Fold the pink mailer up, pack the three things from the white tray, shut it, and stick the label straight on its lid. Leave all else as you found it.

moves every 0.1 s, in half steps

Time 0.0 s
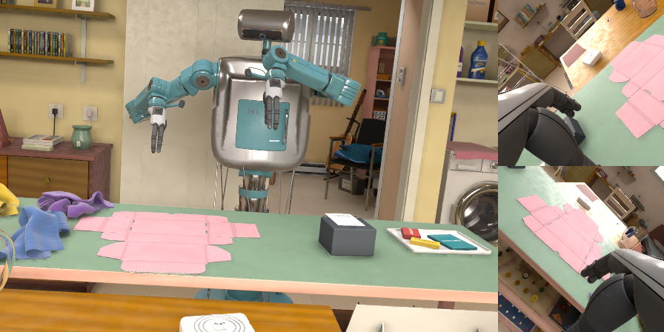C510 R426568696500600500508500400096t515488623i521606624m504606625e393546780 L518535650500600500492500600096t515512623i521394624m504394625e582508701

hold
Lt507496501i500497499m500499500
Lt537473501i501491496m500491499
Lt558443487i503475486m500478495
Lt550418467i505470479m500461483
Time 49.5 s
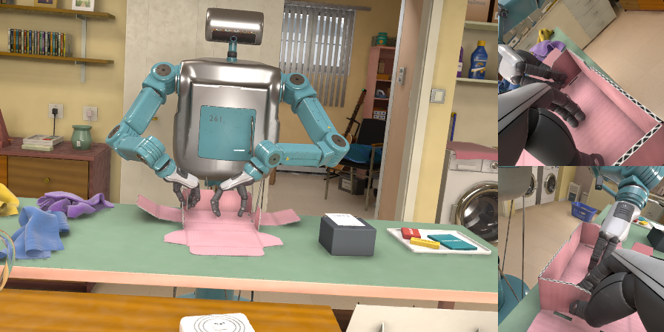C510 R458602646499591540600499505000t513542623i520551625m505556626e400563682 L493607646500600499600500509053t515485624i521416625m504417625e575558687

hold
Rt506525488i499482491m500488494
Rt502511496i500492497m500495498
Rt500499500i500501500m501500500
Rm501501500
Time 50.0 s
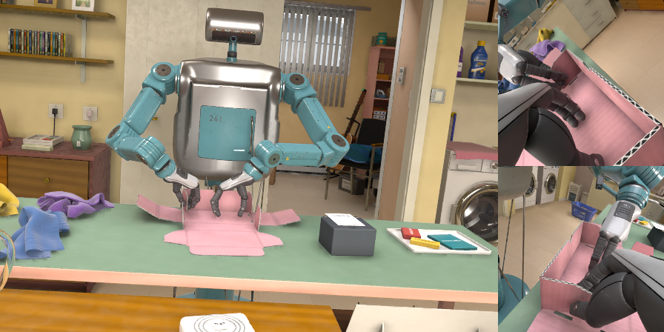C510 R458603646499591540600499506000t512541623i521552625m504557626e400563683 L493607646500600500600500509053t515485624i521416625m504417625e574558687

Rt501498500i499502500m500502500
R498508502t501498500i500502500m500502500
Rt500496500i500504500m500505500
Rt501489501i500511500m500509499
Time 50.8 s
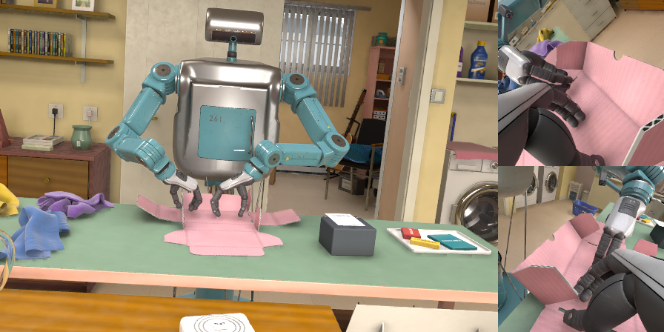C510 R457604647498591540600500506023t515529624i521566625m504567626e399563683 L493607646500600499600500509055t515486624i521416625m504417625e575558687

hold
hold
R500500498
R500484490494500500500
R501466480486500499500
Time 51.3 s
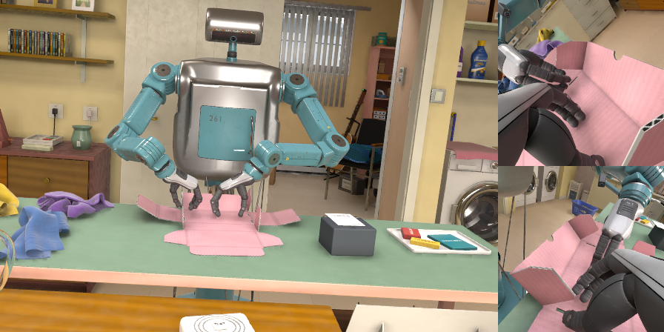C510 R457602645498593538600500506024t515527624i521567625m504566626e399563683 L493607646500600500600500509055t515487624i521416625m504417625e575558687

R502448464476500499500
R502438452470500499500
R503438438466500498500
R505450430466500498500
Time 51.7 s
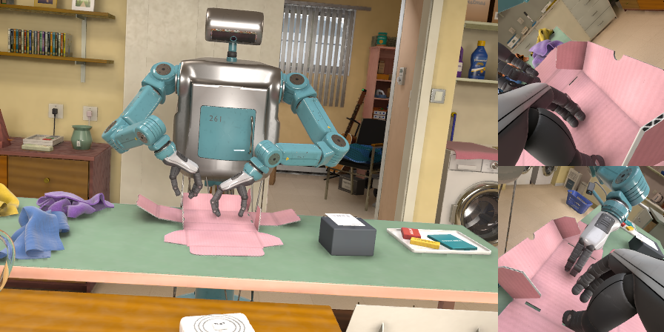C510 R458590634499599517600500506024t515527624i521567625m504566626e397559680 L493607646500600499600500509055t515487624i521416625m504417625e575557687

R505476430472500499500
R505500438478500497500
R502520454
R501532470494500500500
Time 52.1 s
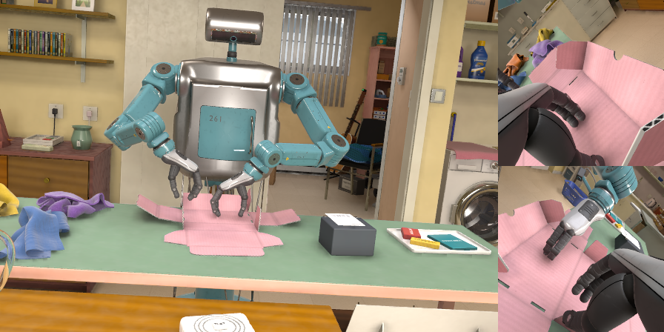C510 R458591622500600504600499506024t515527624i521567625m504566626e400556676 L493607646500600499600500509055t515487624i521416625m504417625e575558687

R501538480
R501538484
R501524488
R502510494
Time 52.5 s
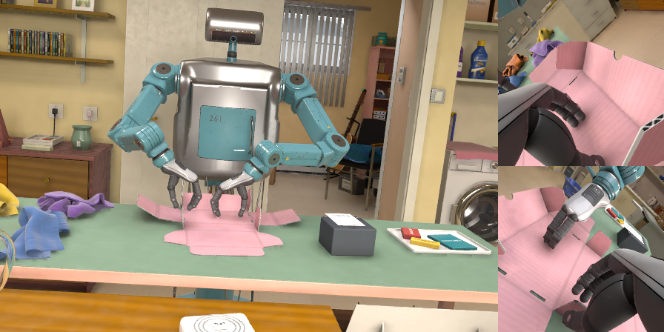C510 R459597619500600504600500506024t515527624i521567625m504566626e403556675 L493607646500600500600500509055t515487624i521416625m504417625e575558687

R500502498
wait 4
R500502500
hold
hold
hold
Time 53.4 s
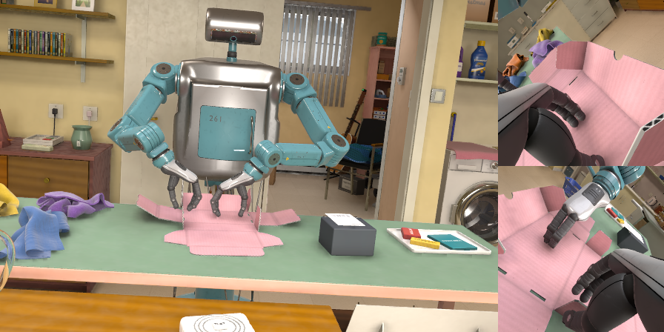C510 R459597619500600503600500506024t515527624i521567625m504566626e403556675 L493607646500600499600500509055t515487624i521416625m504417625e575558687

R505500482500492500500t500504500i500495500m500495500 L500516498502492496500
R509500470500484500500m500494500 L496516494502484496500
R509500476500486500500t500504500i500495500m500494500 L498516494502486498500
R502502490t500503501i500495500m500494500 Lt501501500
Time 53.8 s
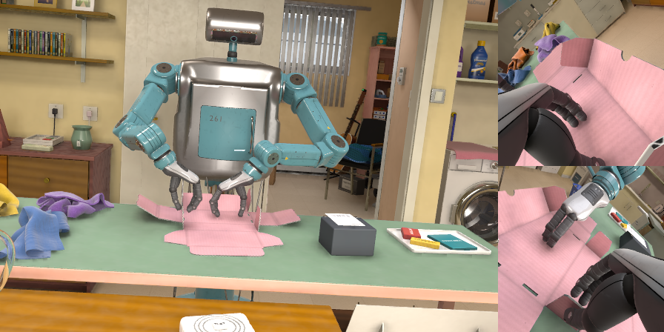C510 R460597616500600503599500514015t515531624i521561625m504560626e408553671 L492608645500600501599500516057t515490624i522419625m505417624e574558688

Rt500503501i500495500m500494500
Rt500504500i500494500m500494500
Rt500506500i500494500m500494500
Rt500506500i500494500m500495500
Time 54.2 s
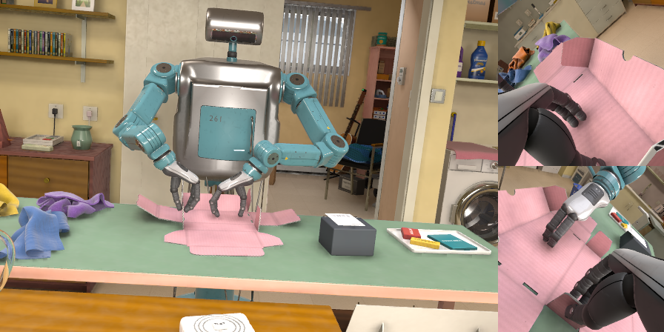C510 R460597615500600503599500514003t515536625i521555626m504553626e408552671 L492608645500600501599500517058t515491624i522418625m505417624e574558688

R500500504494500500500t500506500i500495500
R497496512486500497500t500506497i499496498m500497498
R497496522478500497500t502518492i499489494m501493495
R495494528472500497500t504529485i498482490m501489493
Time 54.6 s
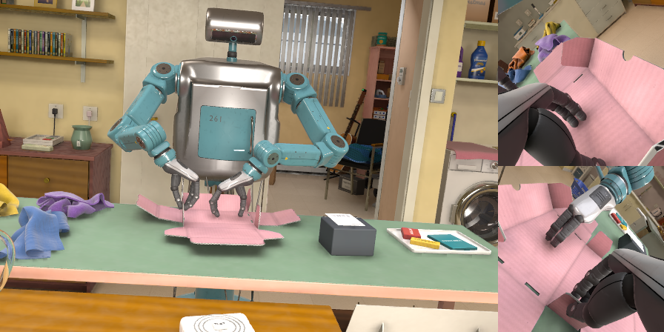C510 R459596618501600491599500514000t515538624i521551625m504552625e403556675 L492608645500600501599500516058t515491624i522418625m505417624e574558688

R495494532468500495500t505532484i498481490m501488494
R494496536466500494500
R496500538466500494500
R498502538466500494500
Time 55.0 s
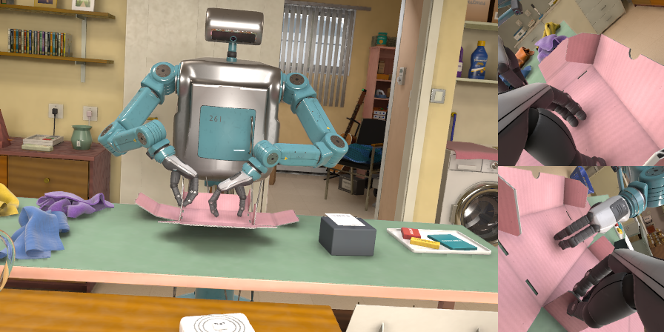C510 R458596624504594467599500513000t515539624i521551625m502551626e392563687 L492608645500600501599500516058t516490624i522417625m505416624e574558687

R498506538468498495500m503489493
R496512536474498497500
R496518534482498497500
R497524532492500500500
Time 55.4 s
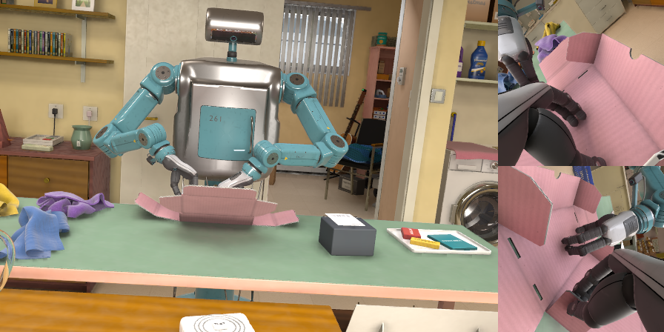C510 R458597630507587451599500514000t515539624i521551625m508551625e385567698 L492608645500600501599500516058t516490624i522417625m505416624e574558687

R497530528504500500500
R497534524514500503500
R497536518524498503500 L506516498500498496500
R497538512530498505500
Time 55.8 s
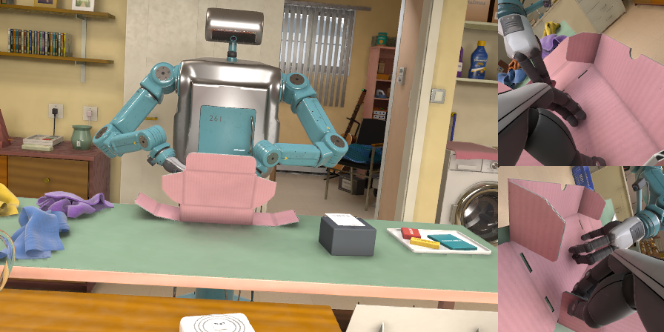C510 R457599634507590458599499514000t515540623i521552625m508551624e384567700 L492608646500600500599500517058t515489624i522417625m505416624e574558688

R498536504532500505500
R498534500530500505500
Rt505529485i498480489m497489494
R496520496
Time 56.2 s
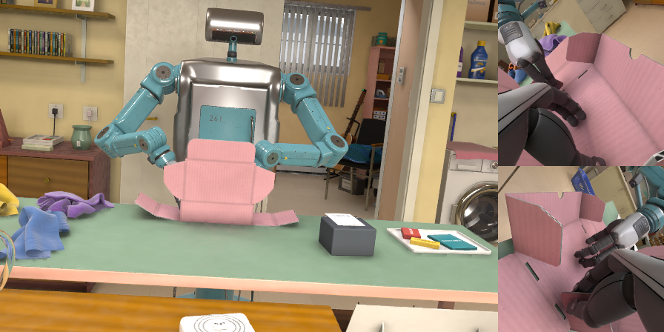C510 R458602636505596471599499514000t516540623i521552625m508550624e386566696 L492608646500600500599500517058t515489624i522416625m504416624e574558688

hold
R496518494504500502500
hold
hold
R496516494
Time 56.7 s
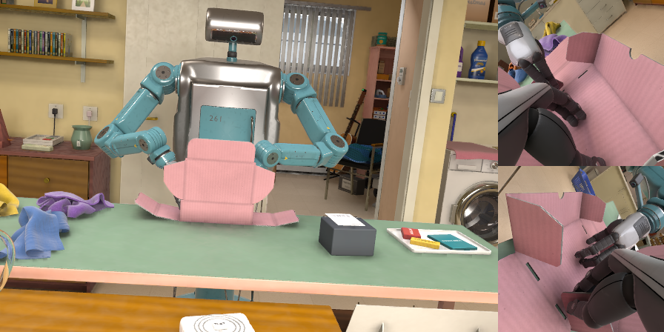C510 R457602636505596471599499514000t516540623i520552625m508550624e387566696 L492608646500600500599500517058t515489624i522416625m504416624e574558688

R494516496496504502500 L504516500500504496500
R492516500484508499500 L502516504500512496500
R490514504474510499500 L500516506500514496500
R490512506468510499500
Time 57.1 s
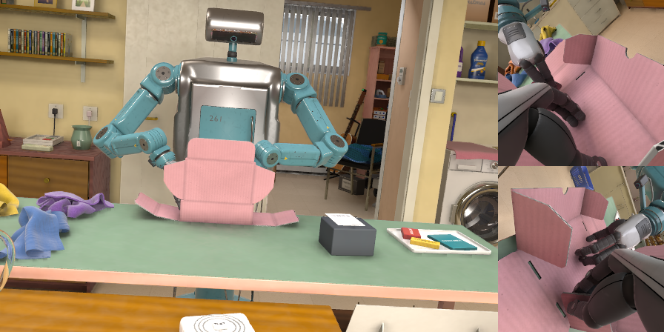C510 R457603637504592461599500510000t516540623i520552625m508551624e384568701 L491608646500600499599500511058t517490624i520417625m504416625e573558687

R492512506478508499500t506529486m497487494
R494518504500504500500
R496520504518502501500
R498520500526502503500
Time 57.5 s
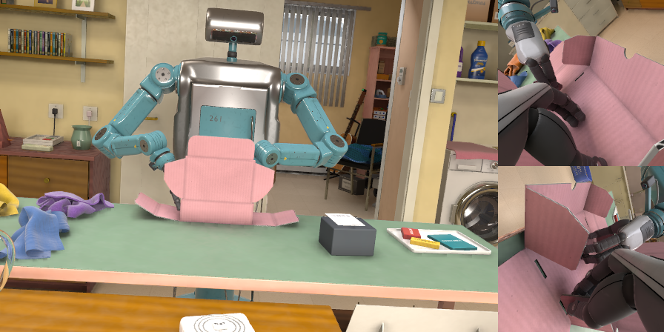C510 R456604638504590456600499507000t515540623i520551624m507551625e382569705 L491608646500600499599500510059t517490624i520417625m504417625e573558687

R498522500530500503500
R496520498530500503500
R496518498524500503500
Rt507530485i499481491m498487493
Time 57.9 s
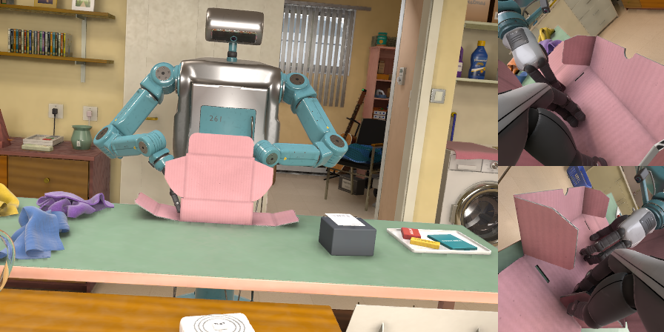C510 R456605638502596471600500507000t515539624i520551624m507551625e385568700 L491608646500600499599500510059t517490624i520417625m504417625e573558687

hold
hold
R496510502 L502490504t499488499i501507500m500506500
R496508504 L504460504t500476497i500514499m500510499
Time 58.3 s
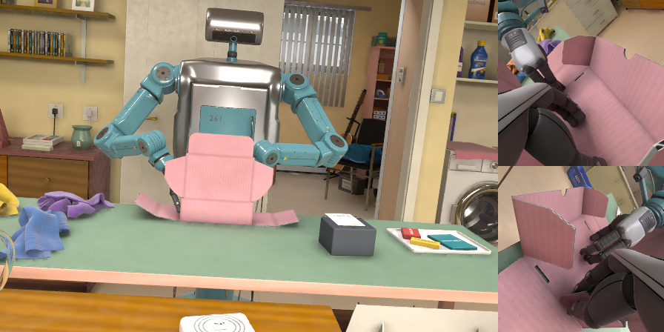C510 R456605638502596472600500507000t515539624i521551625m507551625e385567699 L491607646501600500599499510056t516488624i521418625m504417625e573558687

R496506506504502500500 L502420500504498500500t502467493i500521497m500514498
L502402502508492502500t499506501i500497501m500499501
R498508502 L502416504522478507500
L506446506530470511500
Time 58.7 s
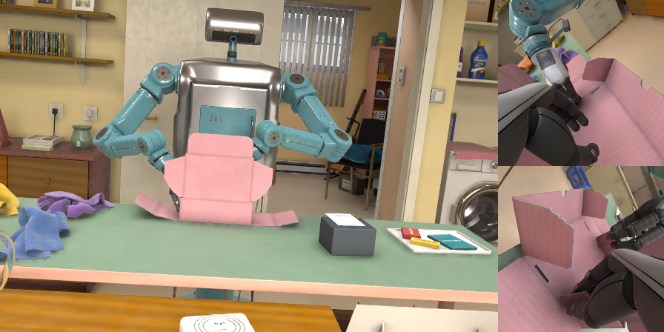C510 R456605639502596473600499506000t516539624i521551625m507551625e384567700 L492590647499600507599500517039t515477624i521425625m504423625e576552684

Rt508531484i498482490 L506478504522480509500i500496500
hold
L498502500
Ri497483491
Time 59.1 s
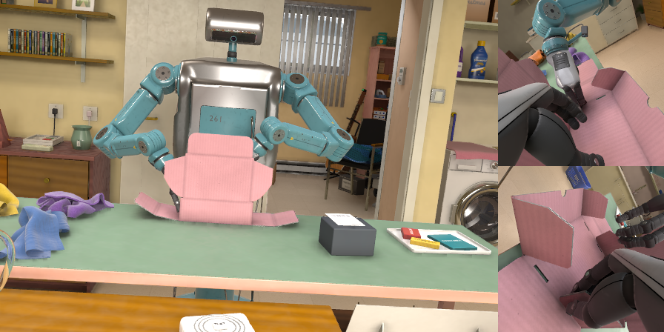C510 R456605639502596473600499506000t516539624i522551625m507551625e385567700 L492587648494599516597502526050t515486624i521421625m504421625e577552684

R500500500500500500500 L500500500
hold
hold
hold
hold
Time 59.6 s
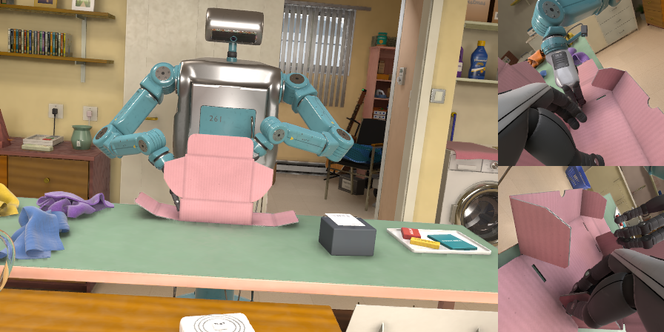C510 R456604638503596472600499506000t517539624i522551625m507551625e384567700 L492587648494599516597502526050t515486624i521421625m504421625e577552684

R498514504506500502500 L500500500502498500500
R496520506508500502500 L502496500506492502500
R496520504 L506490504518478511500
R496514502504500502500i497484492 L510484508531464519500
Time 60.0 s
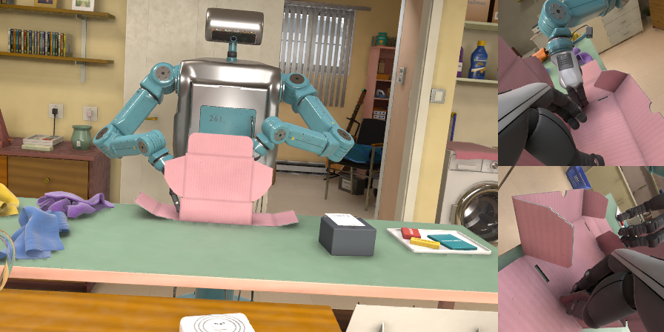C510 R456605639502596474600499506000t516539624i522551625m507551624e385567700 L493586649490597520594503533050t515486624i521421625m504421625e578553685

L514484511537458526500
L514484511537458530500
Rt508531484i498482491 L515486515535458534500
L517488517530458537500
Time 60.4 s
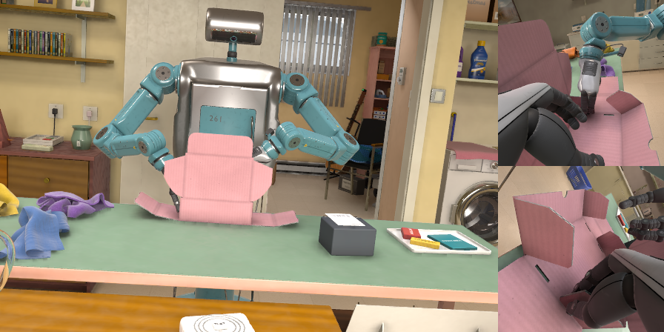C510 R456605639502597474600500506000t516539624i521551625m507551624e385567700 L494582652461585537579509561050t515486624i521421625m504421625e585557695

L519490517526458539500
L521492517524458541500
L523496517522460543500
L525502519518460545500
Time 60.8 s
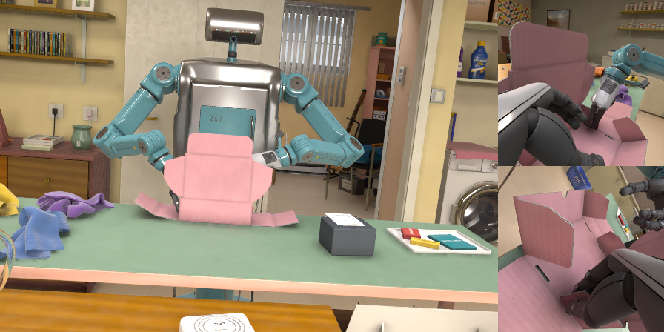C510 R456605639502597474600500507000t516539624i521551625m507551624e385567700 L497579656429562533553516583050t515486624i521421625m504421625e593562712

L525508519512460549500
L527512519508462548500
L531518519504462550500
L533522522502462550500
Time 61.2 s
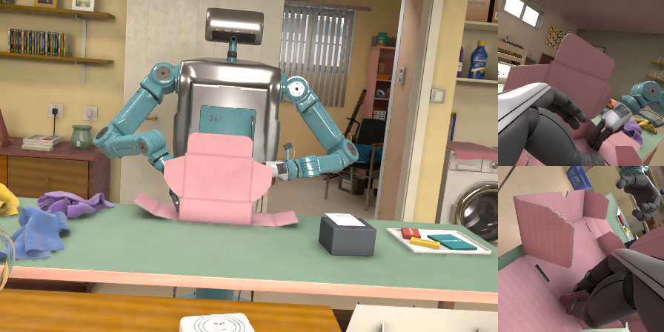C510 R456605639502597474600500506000t516539624i521551625m507551624e385567700 L503579659406530513521523595050t515486624i521421625m504421625e591569735

L533526524496462550500
L531526521492464546500
L519518515493476530500
hold
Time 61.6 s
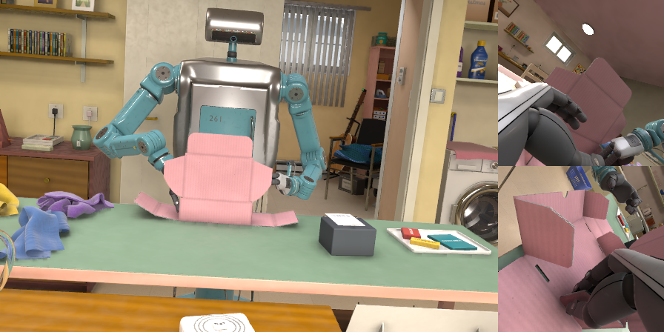C510 R456605639502596474600500506000t516539624i521551625m507551624e385567700 L509583662401501489490529595050t515486624i521421625m504421625e569579758

hold
hold
hold
hold
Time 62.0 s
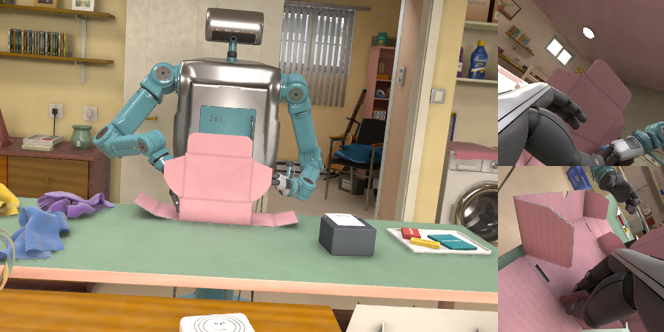C510 R456605639502597474600500506000t516539624i521551625m507551624e385567700 L509583662401500489489529595050t515486624i521421625m504421625e568580758

R496514500 L490514492500504500500
R494514500 L485528483500508500500
L487534481
L495532486502504500500
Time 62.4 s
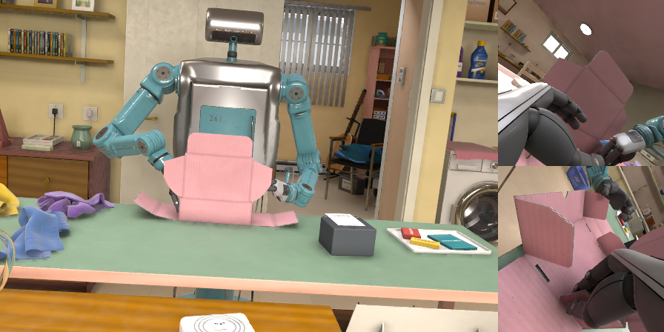C510 R455605639502597474600500507000t516539624i521551625m507551624e384567700 L507588660400500492493529595050t515486624i521421625m504421625e566581754

L497522480504506500500
L497512468506510500500
L500508462
L502510464t495499500
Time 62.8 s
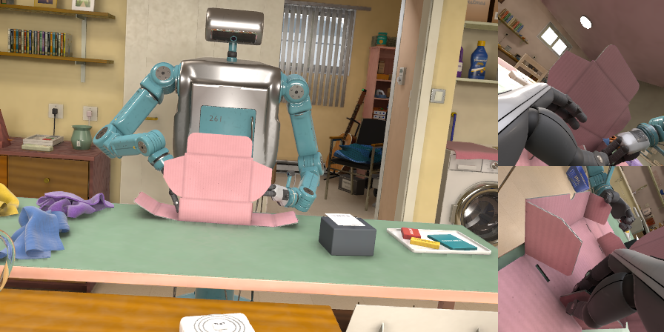C510 R455605639502596474600500506000t516539624i521551625m507551624e384567700 L506590654400499498497526597051t521486625i521421625m504421625e566582746

L502510466t492499500
L501512468t490500499
L501514470t488501499
L501516470t487502499
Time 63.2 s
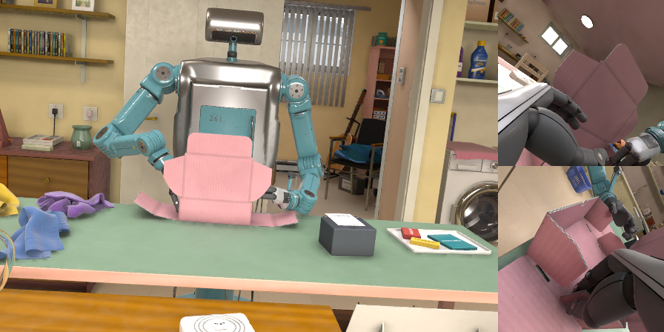C510 R455605639502596474600500506000t516539624i521551625m507551624e384567700 L506591648400499498497526597047t522482624i521421625m504421625e565583740

L499518472t485504499
L499520476500500500500t485505499
L499522486504500498500t485506499
L500522496510500498500t486507499
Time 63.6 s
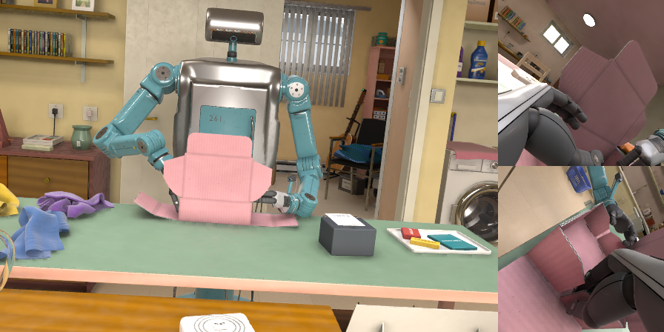C510 R455605639502596474600500506000t516539624i521551625m507551624e384567700 L506593643400499497497523597045t516480624i521421625m504421625e564584735

L500522500512500499500t487508499
L500520504508500498500t487510499
L498520504506500498500t487512500
Lt487513500m498500500
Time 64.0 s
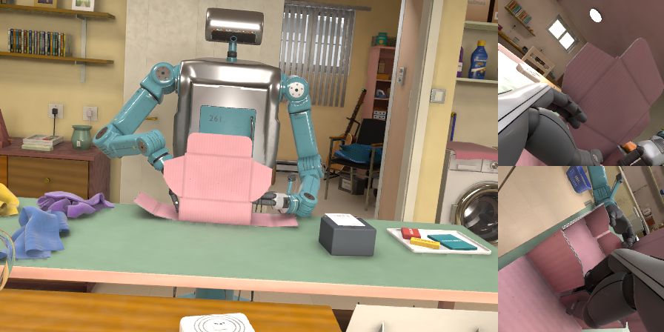C510 R455605639502596474600500506000t516539624i521551625m507551624e384567700 L506593643400499497497518598045t516480624i521421625m506420625e565583735

Lt487514499
Lt487515499
Lt487516498
Lt487517498m497500500
Lt486518498
Rt504516494i499491496m498494497 Lt486518498m497500500
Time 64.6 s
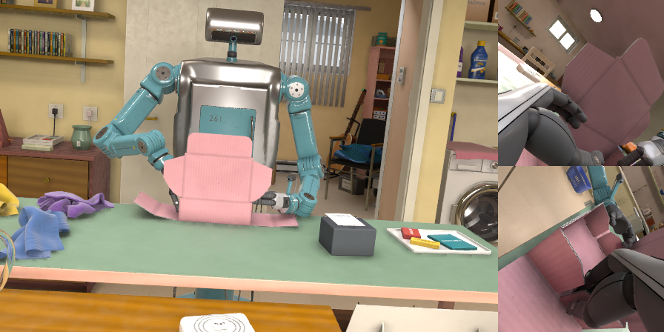C510 R455605639502596474600500506000t516539624i521551625m507551624e384567700 L506593643400499497497518598046t516482624i521421625m505421625e565583735

Rt500499500i500499500m500499500 Lt485518498m496500500
Ri500501500m501501500 Lt485518498
Rt500499500i500502500m501501500 Lt484518497
Rt501499500i500503500m501502500
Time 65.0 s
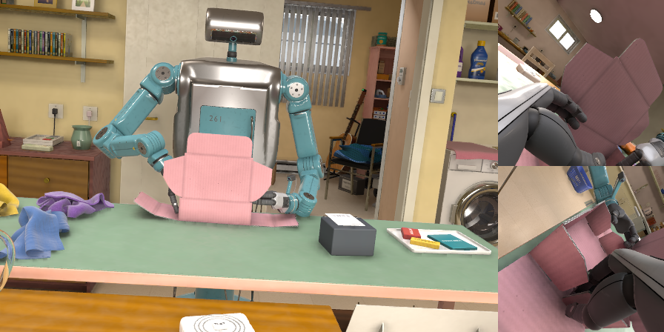C510 R455607639502597475600500506001t516537624i521553625m507552625e384567700 L506593643400498497497519598049t517485625i521421625m504420625e565583735

Rt501498500i500503500m500503500
Rt500491500i500510500m500510500 Lt483517497
Rt500484500i500515500m499513500 Lt483516497m497502499
Rt500476499i500516500m498519500 Lt482515497m497503499
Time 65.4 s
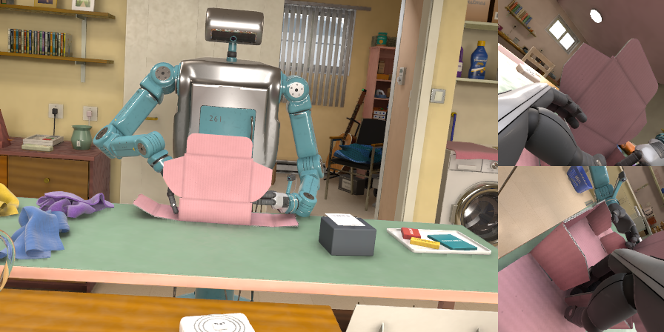C510 R455607639501597475600500506016t516531624i521562625m507561625e385567700 L506593643400498497497519598052t517486624i521421625m504419625e565583735

Rt500471498i500521500m498516500 L502524508
Rt500471498i500523500m498517501 Lt482513496
Rt500478497i500521499m499512500 Lm498504500
Rt501488498i500515499 Lt482512496
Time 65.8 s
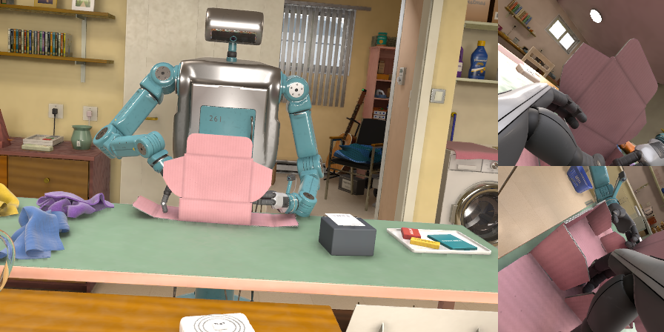C510 R455607639501597475600500506072t516498622i521587625m504582626e385567700 L506593643400498497497519598050t516485623i521421625m504419625e565583735

Rt500499501i500503500 Lt484511496
R500500500t499509503i500494501 Lt484510496
Rt499510503i500492501 Lm498504500
Rt500509502i500494501
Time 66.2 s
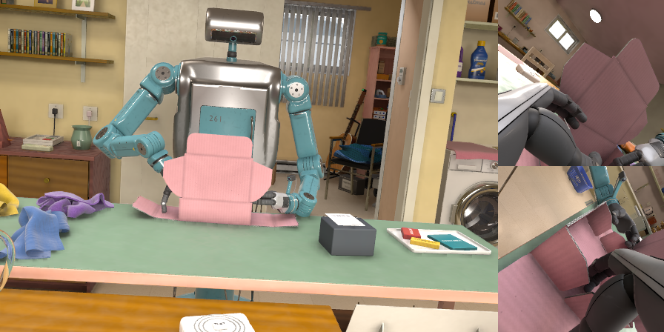C510 R455607639501597475600500506071t515500624i521587625m504585625e384567700 L506593643400499497497519598047t514482621i521421625m504420625e565583735

Rt500506501
Rt500506500 Lt487513498
hold
Rt500506500i500497500m500498500
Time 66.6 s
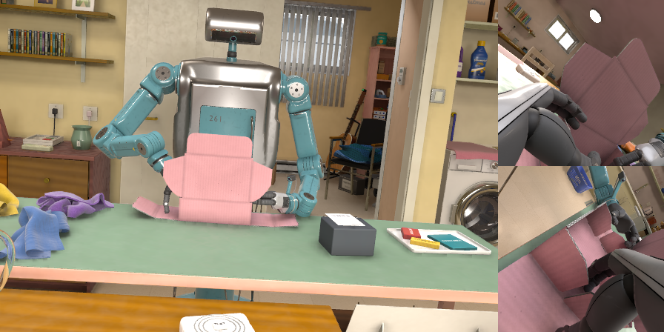C510 R455607639501597475600500506063t515507624i521585626m504585625e384567700 L506593643400499497497519598046t514482621i521421625m504421625e565583735

Rt501515499i500489499m500494499 Lt488513499
Rt501521498i500485498m500492499
Rt501515499i500491499m500496500
R502488502t500502500i500501500m500501500 Lt488513499m497503499
